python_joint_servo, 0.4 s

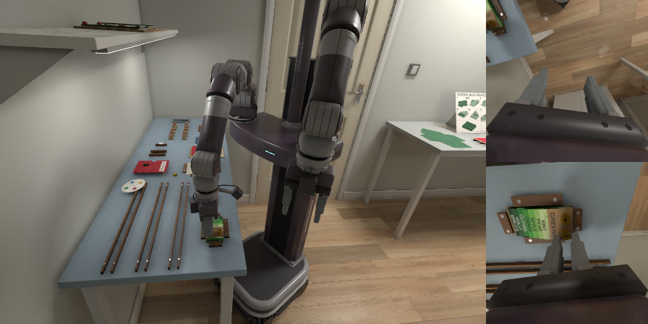R joints -37 52 23 63 0 42 64, 454 113 51, 0 0 -100, 45 89 0, 18. L joints 29 0 33 104 0 42 0, 349 349 220, 1 0 -100, -49 87 0, 62. Torso joints 724. Base. Camera 765 575 586, -61 -64 -48, -74 67 6
right.servo_j([-0.652, 0.908, 0.401, 1.095, 0.003, 0.740, 1.117])
right.gripper.move(0.018)
left.servo_j([0.507, 0.005, 0.576, 1.814, 0.007, 0.737, -0.002])
left.gripper.move(0.062)
torso.move(0.724)
base.move(0.000, 0.000, 0.000)

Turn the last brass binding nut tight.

right.servo_j([-0.652, 0.740, 0.419, 1.218, 0.002, 0.768, 1.117])
right.gripper.move(0.076)
left.servo_j([0.507, 0.004, 0.576, 1.815, 0.007, 0.736, -0.002])
